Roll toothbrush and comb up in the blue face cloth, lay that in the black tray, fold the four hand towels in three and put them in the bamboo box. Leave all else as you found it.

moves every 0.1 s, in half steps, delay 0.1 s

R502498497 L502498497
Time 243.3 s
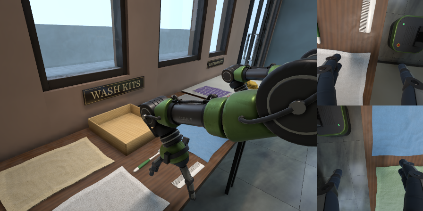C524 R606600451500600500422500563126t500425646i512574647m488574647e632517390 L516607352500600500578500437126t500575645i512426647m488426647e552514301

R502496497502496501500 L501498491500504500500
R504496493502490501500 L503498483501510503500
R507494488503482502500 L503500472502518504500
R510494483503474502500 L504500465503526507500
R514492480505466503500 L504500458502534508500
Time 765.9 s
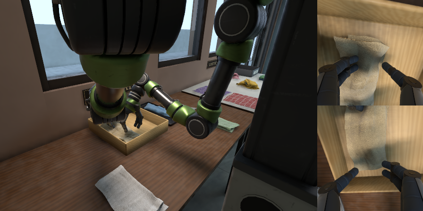C524 R471612440497600496565505576053t500464645i512535647m488535647e548582403 L446623469505599509565490576053t500536646i512465646m488466647e464553372

L502500497
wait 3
L499500497i500499500m500499500
L497500493
L496500491
L494500490
L493502489i500499500
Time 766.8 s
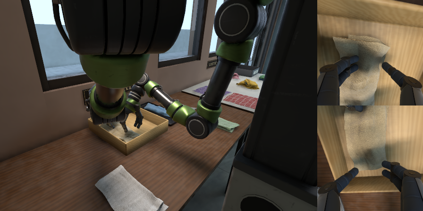C524 R471612440497600496565505576053t500464645i512535647m488535647e548582403 L445623469505599509565490576053t500536646i512466647m488466647e464553372

L493502489
L494502487i500498500
L496500488
L494500487i500497500
L493500489m500498500
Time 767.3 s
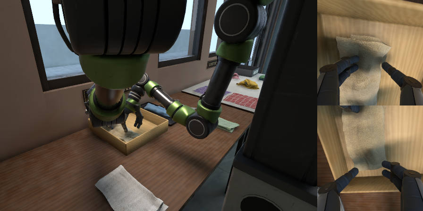C524 R471612440497600496565505576053t500464645i512535647m488535647e548582403 L444623467505599509565490576052t500536646i512467647m488466647e464554370

L493502489
L494502490i500497500m500498499
L494502490
L494500490m500498500
L494500490
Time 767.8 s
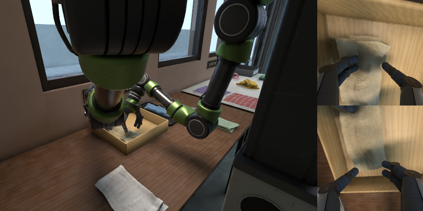C524 R471612440497600496565505576053t500464645i512535647m488535647e548582403 L442624465505599509565490576053t500536646i512466646m488465646e463556368

hold
hold
Li500498501
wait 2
L501498498m500499501
L499494497
L499490497499500502500
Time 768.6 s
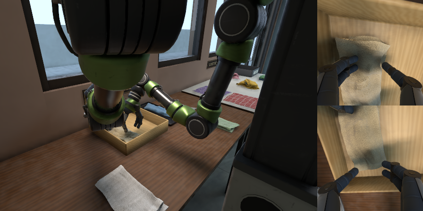C524 R471612440497600496565505576053t500464645i512535647m488535647e548582403 L442624464505599509565490576054t500536646i512465647m488465646e463556368

L498482499498500503500m500499501
L497474501497500505500
L496466502496500507500i500501500
L497462501495500509500m500501500
L497462501495500509500m500501499
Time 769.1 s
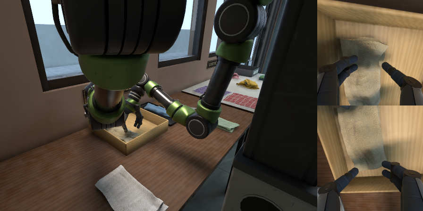C524 R471612440497600496565505576053t500464645i512535647m488535647e548582403 L441619465501600507565494576055t500536646i512464647m488464647e464556368

L497466501496500507500
L497472501497500505500
L497480501
L498488499498500503500
hold
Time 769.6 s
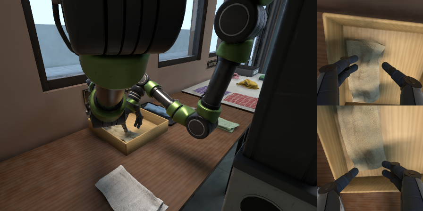C524 R471612440497600496565505576053t500464645i512535647m488535647e548582403 L440613465497600504565499576054t500536646i512465647m488465646e464555370

hold
hold
hold
R504484481503500499500t500502500i500498500m500498500 L504482486t500497500i500502500m500502500
R508470467506500501500t500507499i500495499m500494499 L506468471t500492499i500506499m500506500
R510464448512500503500t500503500i500497500m500497500 L508460456502502501500t500497499i500503499m500502500
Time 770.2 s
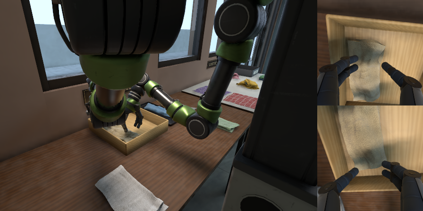C524 R471611439497600497565505576052t500465645i512534647m488534647e548582403 L440611465496600503565500576052t500535646i512465647m488466646e464555370

R513466435514500504500t500499500i500499500m500500499 L510460443t500501500i500501500
R514472422512500503500i500501500m500502500 L512468428502502501500
R513478412t500498500 L514474418
R513486403502502501500i500501500 L515484404
R513492396 L516490398
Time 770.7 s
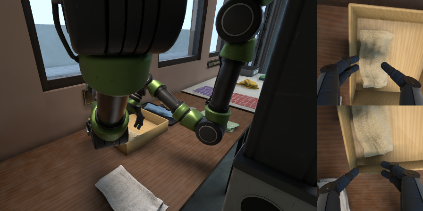C524 R473605424495600505565500576049t500466645i512532646m488533646e556584396 L442604450495600505566500575049t500534646i512467647m488467646e468565359

R514496390 L516494391
R515498388 L516496391
R517500389 L519498390
R517502389 L521500391498502499500
R522504389497502501500 L522502392
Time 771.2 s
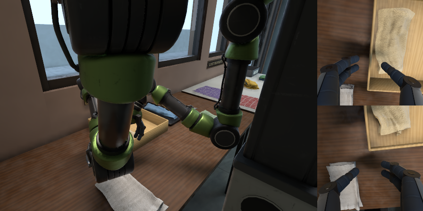C524 R477604398495600505566500575049t500466645i512533646m488533646e568583391 L446603425495600505566499575050t500534646i512467647m488467646e475578337

R523506391 L527504393
R529508392 L530508395
R535510395497500498500 L535512395497500498500
R539512395 L538514397
R540514398498500496500 L540516401495500497500
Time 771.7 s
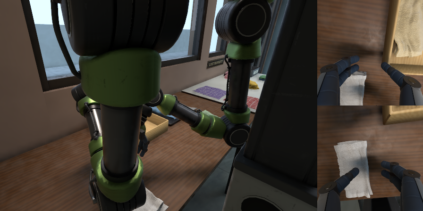C524 R483606376496600504567500575049t500466645i512533646m488533646e576583393 L452605404496600504567499575050t500534646i512467647m488467646e482582322

R540514401498500496500 L541516403
R540514405495500497500 L541516408498500496500
R539512411495500497500 L538516413498500496500
R536512419 L535514421
R531510428 L530512430497500498500
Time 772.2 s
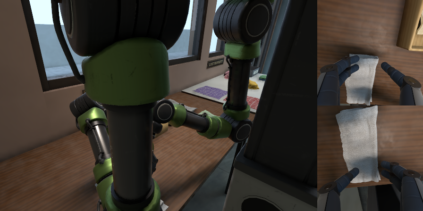C524 R491609356498600502567500574049t500466645i512533646m488533646e579582400 L461609383498600503567499575050t500534646i512467647m488467646e494584303

R527510439498500499500 L526512441
R518506462 L518508462
R510502480
R503500495 L503500495
hold
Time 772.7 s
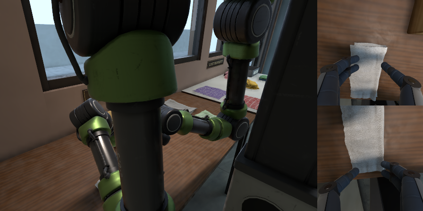C524 R496610346499600501567500574049t500466645i512533646m488533646e576582403 L465610374499600502567500575050t500534646i512467647m488467646e501582293

hold
hold
hold
R502500501 L502500501
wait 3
R500506500 L501506498
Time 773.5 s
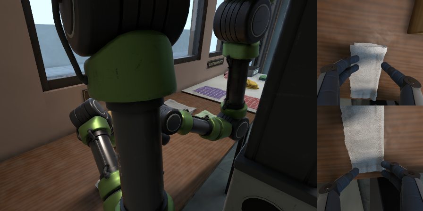C524 R495611346499600501567500575049t500466645i512533646m488533646e577582403 L465610374499600501567500575050t500534646i512467647m488467646e501582293

R501514498 L501514498
R501524498498500499500 L504526498498502499500
R504532498 L504534498
R503540499 L504540498
R503544499 L504544498
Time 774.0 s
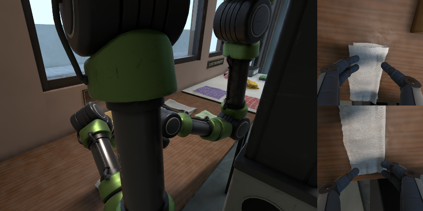C524 R495614346499600500567500574049t500466645i512533646m488533646e578582403 L465614374499600501567500574050t500534646i512467647m488467646e501582292

R501544498498500499500 L504544498
R502540497 L504540498498500499500
R502532497 L504532498
R501524498 L504524498
R501514498 L501514498
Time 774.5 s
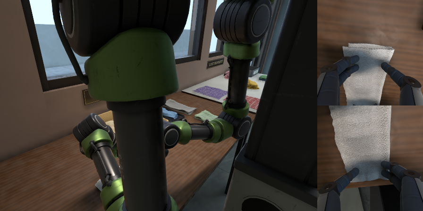C524 R496623346500600500567500574049t500466645i512533646m488533646e579581404 L466623373500600500567500574050t500534646i512467647m488467646e502581290

hold
hold
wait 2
R500502500 L501502498i500499500
L503504499
R500504500 L503506499
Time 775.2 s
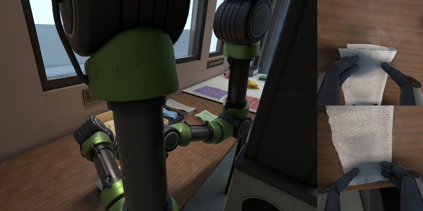C524 R496625345500600500567500574050t500466645i512533646m488533646e580581404 L466625373500600500567500574050t500534646i512467647m488467646e503581290

L500506500
hold
R503502499
R501504498 L501504498m500499500
hold
hold
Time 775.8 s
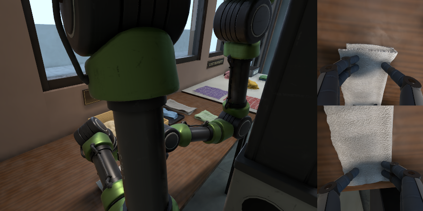C524 R496626345500600500567500574050t500466645i512533646m488533646e580581404 L466626373500600500567500574050t500534646i512467647m488467646e503581290

Rt500499501m500501501 Lm500499501
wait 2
R502502501t500505500i500495500m500495500 Lt500495500i500505500m500505500
R502504501 L500504500
Rt500506499m500494499 Lt500495500m500505500
Rt500506499i500495500m500494499 L500506500t500495500i500505500m500505500
Rt500505500i500495500m500495500 Lt500495500i500505500m500506500
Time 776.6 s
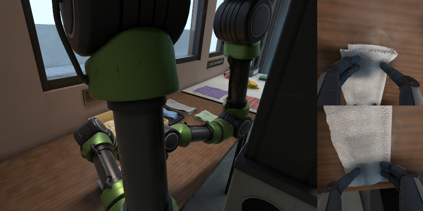C524 R496626346500600500567500575042t500470645i512530646m488529647e580581404 L466626373500600500567500574043t500531646i512470647m488470647e503581290

Rt500505500m500495500 Lt500495500i500505500
R501504498t500504500i500495500m500496500 Lt500495500i500505500m500506500
Rt500505500i500495500m500495500 Lt500495500i500505500m500506500
Rt500505500m500495500 Lt500495500i500505500m500506500
R500504500t500505500i500495500 Lt500495500i500505500m500506500
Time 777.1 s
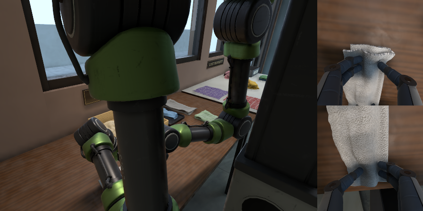C524 R496626345500600500567500574031t500477645i512524646m488524646e580581404 L466626373500600500567500574032t500524646i512475646m488476647e503581290

Rt500505500i500495500m500495500 Lt500495500i500505500m500506500
Rt500505500i500495500m500495500 Lt500495500i500505500m500506500
Rt500505500i500495500m500495500 Lt500494500i500505500m500507499
Rt500506500i500495500m500495500 Lt500494500i500505500m500507499
Rt500506500i500494500m500495500 Lt500499499i500506500m500507499
Rt500502499i500494499m500494499 Lm500507499
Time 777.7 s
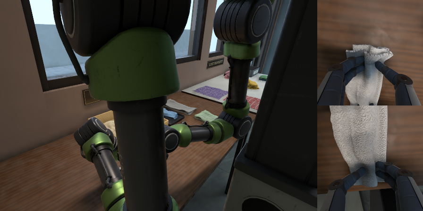C524 R496626345500600500567500574022t500482646i512521647m488520647e580581404 L466626373500600500567500574023t500520646i512479647m488480647e503581290

Ri500493499m500494499 Li500507499m500502499
Ri500493499m500493499 Li500507499
L502504501i500507499
Rt500501500i500494500m500494500 Lt500496499i500504499m500504499
R501502498t500501500i500494500m500494500 Lt500490497i500508497m500509498
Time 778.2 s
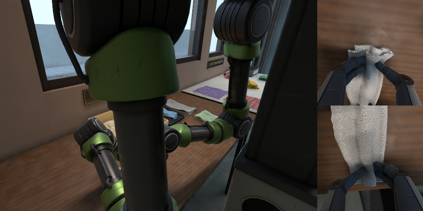C524 R496626346500600500567500574017t500482646i512516647m488517647e580581404 L466626373500600500567500574021t500521645i512483647m488482647e503581290

R501504498i500493500m500494500 Lt500484494i500513495m500514496
Ri500492499m500492499 L500506500t500484494i500513495m500514495
R501504498i500491499m500492499 Lt500486494i500512495m500512495
Rt500506498i500494497m500494497 Li500511496m500511496
Rt500513495i500489495m500490495
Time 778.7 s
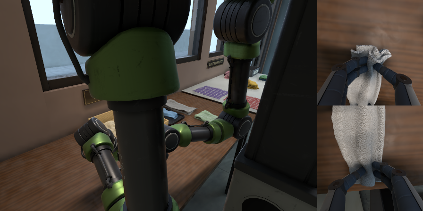C524 R496626346500600500567500574015t500481646i512512648m488513648e580581404 L466626373500600500567500574009t500514643i512488645m488488645e503581290

Rt500519492i500485493m500486493
Rt500520492i500485493m500485494 L501506498
hold
hold
Rt500517493 L500504500
hold
R500504500 L500506500
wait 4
R501506498
L501504498
R500504500
hold
L500506500
hold
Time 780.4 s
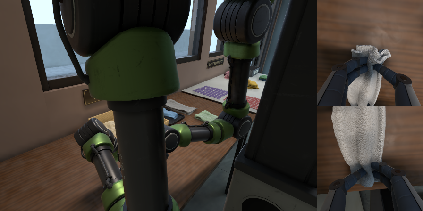C524 R496626345500600500567500574009t500484645i512509647m488511646e580581404 L466627373500600500567500574008t500514643i512488645m488489645e503581290

hold
R500500500 L500500500
R500496500 L500496500
R500488500500502500500 L500490500
R500482500 L500484500500502500500
R500476500 L500476500
R500474500 L500472500
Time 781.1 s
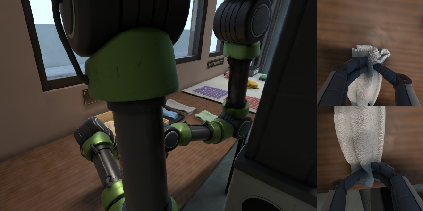C524 R496624346500600500567500574008t500484645i512509647m488510646e579581404 L466625373500600500568500574008t500514643i512488645m488490645e502581290

R500472500500502500500 L500470500
R500472500 L500470500
R500472500 L500472500
R500474500 L500474500501502498500
R500480500 L500478500
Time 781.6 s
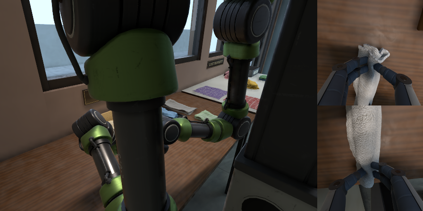C524 R495618346500600500568500573008t500484645i512509647m488510646e578581403 L466618373500600500568500573007t500514643i512488645m488490645e502582292

R500486500501502498500 L500484500
R500492500
hold
hold
R503500499
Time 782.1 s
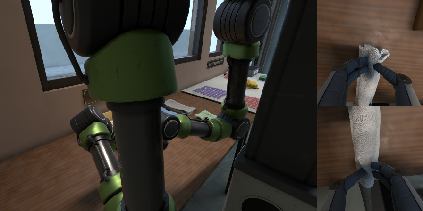C524 R495615346501600500569499573008t500484645i512509647m488510646e577582403 L466616373501600500569499573007t500514643i512488645m488490645e501582292

hold
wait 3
R496486507501500503500 L496486507
R492472514 L492472514501500503500
R487460522502498504500 L487458522
R484454527502498504500 L485454526502498504500
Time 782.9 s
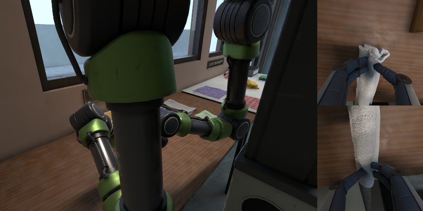C524 R494613347500600500569500573008t500484645i512509647m488510646e577582403 L465613375500600501569500573007t500514643i512488645m488490645e500582294

R481452533502498504500 L482450534502498504500
R479450539502498504500 L482450538502498504500
R479454548502498504500 L479452548502500504500
R479460555502498504500 L477458554502500504500
R478466564502498504500 L477466563502498504500
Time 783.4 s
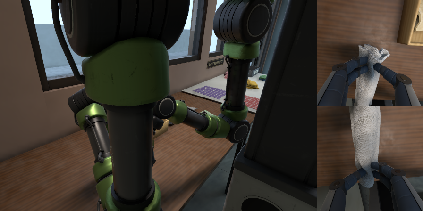C524 R490602356497600502567501574008t500484645i512509647m488510646e576582399 L460602383497600502568500573007t500514643i512488645m488490645e494584303

R480472569502498504500 L478472568
R479478574505498503500 L479478571502498504500
R481484575 L478482573
R482486578503500502500 L479486574503498502500
R482488578 L480488577503498502500
